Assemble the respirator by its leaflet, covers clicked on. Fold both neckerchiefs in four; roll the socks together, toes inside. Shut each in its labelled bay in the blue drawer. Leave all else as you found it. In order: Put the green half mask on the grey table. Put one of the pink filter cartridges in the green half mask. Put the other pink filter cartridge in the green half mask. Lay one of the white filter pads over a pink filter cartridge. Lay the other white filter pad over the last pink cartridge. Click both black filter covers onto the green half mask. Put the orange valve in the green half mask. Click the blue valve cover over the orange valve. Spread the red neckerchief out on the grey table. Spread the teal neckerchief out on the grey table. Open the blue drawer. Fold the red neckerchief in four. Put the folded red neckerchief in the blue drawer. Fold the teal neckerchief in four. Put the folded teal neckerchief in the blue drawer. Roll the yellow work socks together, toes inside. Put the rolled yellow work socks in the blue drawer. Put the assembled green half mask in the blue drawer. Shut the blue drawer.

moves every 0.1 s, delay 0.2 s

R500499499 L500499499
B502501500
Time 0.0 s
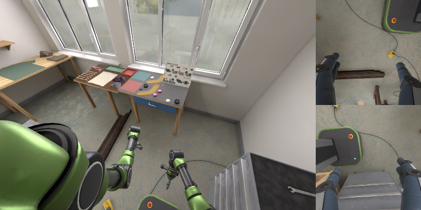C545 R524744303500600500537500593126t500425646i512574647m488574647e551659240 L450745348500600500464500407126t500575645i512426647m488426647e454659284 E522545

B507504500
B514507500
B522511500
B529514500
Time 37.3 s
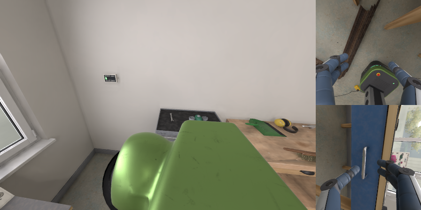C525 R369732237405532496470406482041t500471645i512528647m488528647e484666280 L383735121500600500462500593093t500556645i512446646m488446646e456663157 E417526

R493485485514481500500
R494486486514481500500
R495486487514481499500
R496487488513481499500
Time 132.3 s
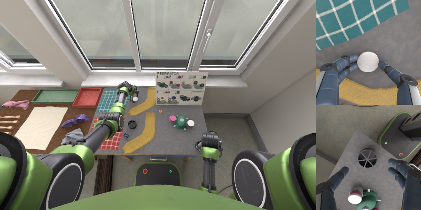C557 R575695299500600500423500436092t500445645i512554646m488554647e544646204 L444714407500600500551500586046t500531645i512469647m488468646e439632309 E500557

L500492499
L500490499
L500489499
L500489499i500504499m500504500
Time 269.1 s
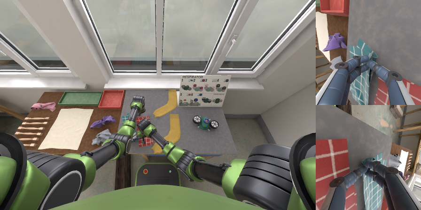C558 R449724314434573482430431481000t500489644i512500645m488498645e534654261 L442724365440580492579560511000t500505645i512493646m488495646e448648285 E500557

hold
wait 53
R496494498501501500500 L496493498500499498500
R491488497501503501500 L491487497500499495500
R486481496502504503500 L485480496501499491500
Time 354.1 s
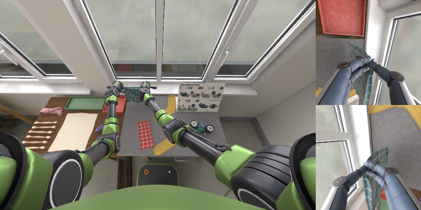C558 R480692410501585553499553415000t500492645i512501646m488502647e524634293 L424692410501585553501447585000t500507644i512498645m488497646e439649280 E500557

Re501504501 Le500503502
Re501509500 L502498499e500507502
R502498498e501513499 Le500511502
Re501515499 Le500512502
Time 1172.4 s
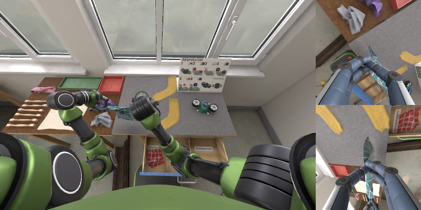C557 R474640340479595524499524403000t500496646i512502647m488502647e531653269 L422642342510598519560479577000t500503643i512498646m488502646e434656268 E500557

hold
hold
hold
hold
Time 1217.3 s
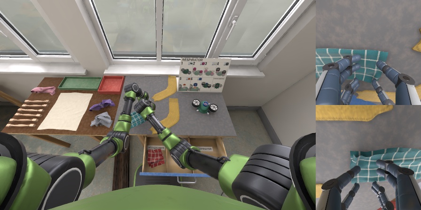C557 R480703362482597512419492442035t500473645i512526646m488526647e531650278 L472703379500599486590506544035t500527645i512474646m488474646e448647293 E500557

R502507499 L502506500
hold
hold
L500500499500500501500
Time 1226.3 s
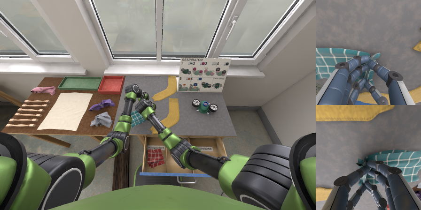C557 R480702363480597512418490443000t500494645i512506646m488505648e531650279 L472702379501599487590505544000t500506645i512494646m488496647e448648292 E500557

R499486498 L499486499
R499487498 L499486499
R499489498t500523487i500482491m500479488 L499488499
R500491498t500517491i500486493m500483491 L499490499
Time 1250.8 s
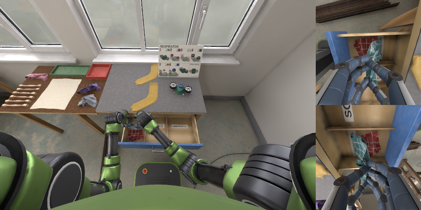C558 R458702333464593496506498400000t500494645i512507647m488505648e540657257 L441702334505600498515502599000t500506645i512494646m488497647e444658232 E500557

R501500492499499500500 L500500492
hold
hold
hold
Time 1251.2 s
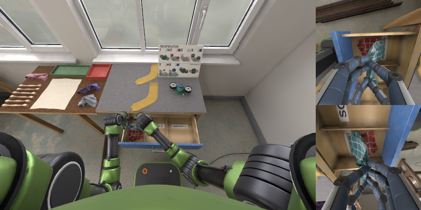C558 R458702330465593494507496400000t500494645i512507647m488505648e541657256 L441702331505600496515503599000t500506645i512494646m488497647e445658230 E500557

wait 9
R500502496499501500500 L501502496499500501500
R500505493 L501505493
R500508490498500500500 L500508489498500501500
R500509487498500500500 L500510487498500501500
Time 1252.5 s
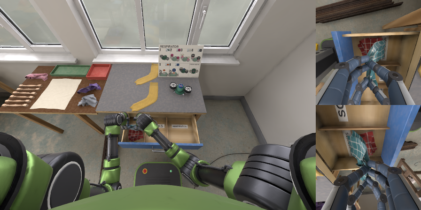C558 R458703329465593494506496400000t500494645i512507647m488505648e541657255 L441703330505600495515504599000t500506645i512494646m488497647e445657230 E500557

R499511486497500500500 L500511485497500501500
R499512485497501500500 L500512485497500501500
R500514486497500500500 L500514486497500501500
R500515487497500500500 L500515487497500501500
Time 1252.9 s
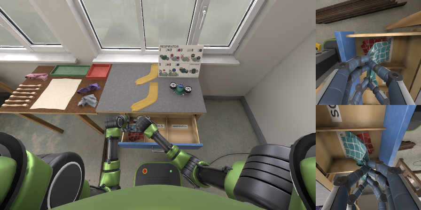C558 R458706325465593491506493400000t500494645i512507647m488505648e542657254 L441706325504600492515507599000t500506645i512494646m488497647e445657227 E500557

R500515488497500500500 L500515489497500500500
R500514490497500500500 L500514490497500500500
R500511492 L500511492
R500508495 L500508494
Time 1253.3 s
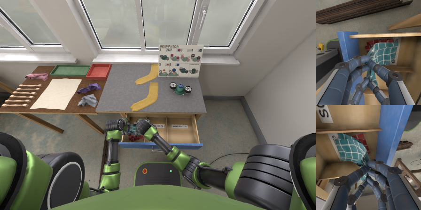C558 R457712321465593488506489401000t500494645i512507647m488505648e543657253 L441712321503599488515511598000t500506645i512494646m488497647e445657225 E500557

R500505496499500500500 L500505496
R501502498
hold
hold
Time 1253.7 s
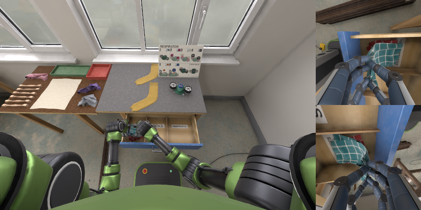C558 R457714319465593486506488401000t500494645i512507647m488505648e543658253 L441714320503599487515512598000t500506645i512494646m488497647e445656224 E500557

hold
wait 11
R500502500501500500500 L501502500
R500505501502500500500 L501505501501500500500
R501507503503500500500 L501508504502500500500
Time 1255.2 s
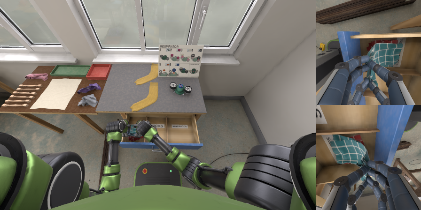C558 R457714319465593486506488401000t500494645i512507647m488505648e543658253 L441714320503599487515512598000t500506645i512494646m488497647e445656224 E500557

R501508506504500500500 L501508507503500500500
R501508509505500500500 L501507510505500499500
R501507512506500501500 L501507511506500499500
R501507513507500501500 L501507513506500499500
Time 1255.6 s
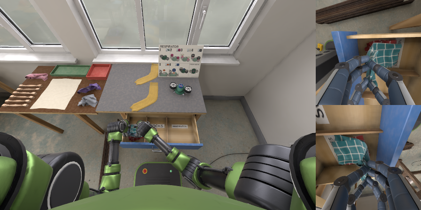C558 R457717322465593490506492401000t500494645i512507647m488505648e543657253 L441717322504599490515509599000t500506645i512494646m488497647e445656225 E500557

R502507513507500501500 L501507513506500499500
R502507513506500500500 L501507513506500499500
R501508513506500500500 L501508513506500499500
R501508513506500500500 L501508513506500500500
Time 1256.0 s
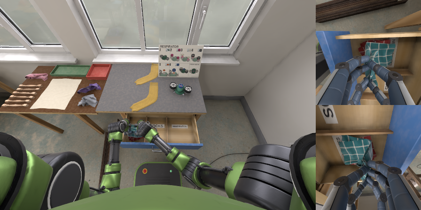C558 R458720327464593498506500400000t500494645i512507647m488505648e543657253 L441720328505600498515501599000t500506645i512494646m488497647e445657226 E500557

R501508513506500501500 L501508513506499499500
R501508512506500501500 L501508512506500499500
R501508512506500501500 L500508512506500499500
R501509512506500500500 L501509511506500500500
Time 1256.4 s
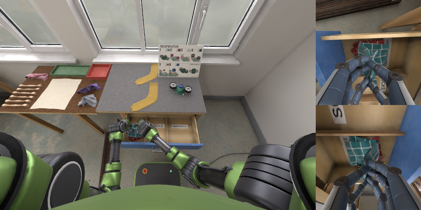C558 R458723331464593503506506400000t500494645i512507647m488505648e542657254 L441723332506600504514495599000t500506645i512494646m488497647e445657227 E500557

R502510511506500500500 L501510511506500500500
R501512510506500500500 L501512509506500499500
R501513508506500501500 L501513508506500499500
R501513508506500501500 L500513507506500499500
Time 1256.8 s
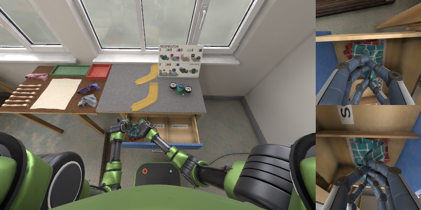C558 R458726335464593509506512401000t500494645i512507647m488505648e541657255 L442726336507599510515489598000t500505645i512494646m488497647e445657228 E500557

R501513507506500501500 L500513507506500499500
R501512507506500500500 L500512507506500499500
R501511505505500500500 L500511506505499500500
R501509504504500500500 L501509504504499500500
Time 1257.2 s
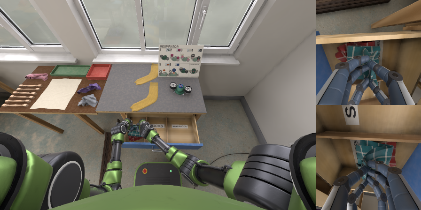C558 R458731339463592516506519402000t500494645i512507647m488505648e540657256 L442731339508598517515482597000t500505645i512494646m488497647e445657229 E500557

R501507503 L501507503503500500500
R501504501502500500500
hold
hold
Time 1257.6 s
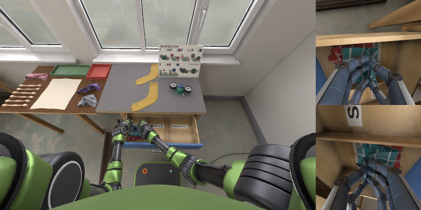C558 R458734340463591519506522403000t500494645i512507647m488505648e539656257 L442734340508598521514478597000t500505645i512494646m488497647e445657230 E500557

hold
hold
R500500501t500510495i500492496m500489494 L501500501t500477485i500518490m500521488
R500501503t500498498i500503498m500502497 L501501502t500494494i500503496m500504495
R500501504t500484501i500515500m500516499 L501501503t500514500i500486500m500485499
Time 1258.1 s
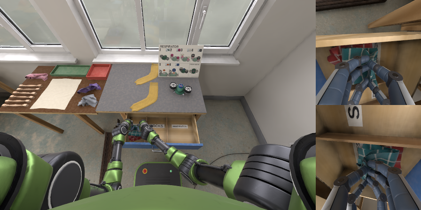C558 R458734340463591519506523403000t500494645i512507647m488505648e539656257 L442734341508597521514478597000t500505645i512494646m488496647e445657230 E500557

R501501504t500479501i500519500m500520499 L500501503t500521501i500480501m500480499
R501501503m500519501 L500501504t500524502i500479502m500477500
R501501503m500510500 L500501504t500512501i500489501m500486501
R501501503 L501501504m500494501
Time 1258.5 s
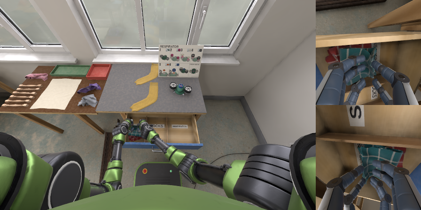C558 R458735341463591519506523403029t500476645i512523646m488522646e538656258 L442735342508597521514478597028t500524645i512477646m488480646e445658232 E500557

R501502503 L501501503
R501502503 L501502503i500501500m500501500
R500501503 L501502503t500499500
R500501504 L501501503
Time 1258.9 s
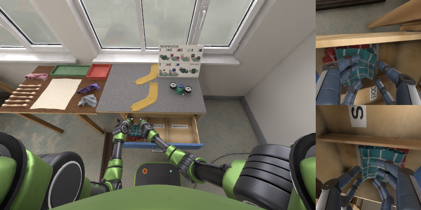C558 R459735343463591519506523403036t500473645i512526646m488526646e538656259 L442735343508597521514478597037t500528645i512474646m488474647e444658233 E500557

R500501504 L500501503
R501501503 L500501503
R501500502
L501500501
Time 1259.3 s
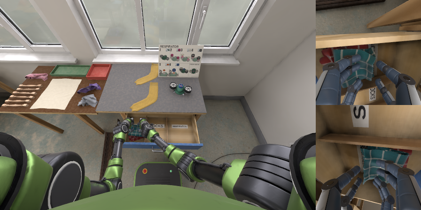C558 R458736344463591519506523403036t500473645i512526646m488526646e537656260 L442736345508597521514478597036t500527645i512474646m488474647e444658235 E500557

hold
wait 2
R500492499 L500492499
R500484498 L500483499
R501474498 L500474498
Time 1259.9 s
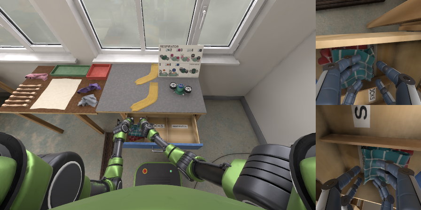C558 R459736345463591519506523403036t500473645i512526646m488526646e537656260 L442736345508597521514478597036t500527645i512474646m488474647e444658235 E500557

R501467498 L500467498
R503462498499500500500 L500463498
R506460498 L499461498499501500500
R509459499497500499500 L497460500498502500500
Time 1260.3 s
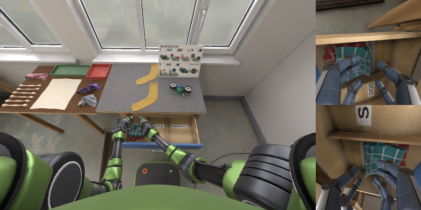C558 R459727344463591519506523403036t500473645i512526646m488526646e540656257 L442728345508597521514478596036t500527645i512475646m488474647e445658232 E500557

R512460500497500498500 L496459501497503500500
R514460501496500498500 L495459502496503500500
R515461501496501497500 L494459502496503500500
R515464501496501498500 L494462502496503500500
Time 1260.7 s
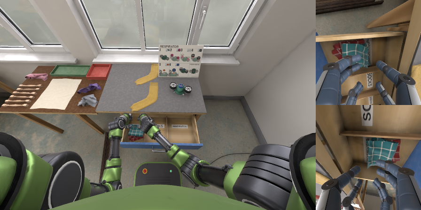C558 R462714344464592517506520402036t500473645i512526646m488526646e543657255 L441714345509598519516480597035t500527645i512475646m488474647e445658232 E500557

R514468500496500498500 L495466502496503500500
R512474500497500498500 L496473502497503500500
R509480500 L497479501
R505488500499500499500 L499487500
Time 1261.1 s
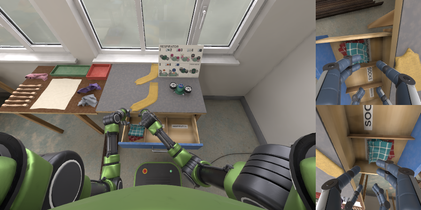C558 R467702344467593513506516401036t500473645i512526646m488526646e543657255 L439702346509599514520484597035t500527645i512475646m488474647e444658237 E500557

hold
hold
hold
hold
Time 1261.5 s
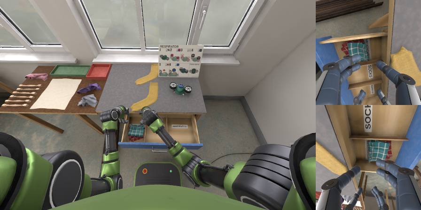C558 R468698345468594511506514401036t500473645i512526646m488526646e543657256 L438698346509599513521485597035t500527645i512475646m488474647e444658238 E500557

R503498499500501499500 L501505498t500493500i500508500m500508500
R505497499 L501511496t500489500i500511500m500512500
R508495499500501498500 L502518494500499500500t500489500i500512500m500512500
R510495499500502498500 L502522493501498500500t500498499i500502499m500502499
R511494499500502498500 L503525492501497500500t500489496i500509497m500509497
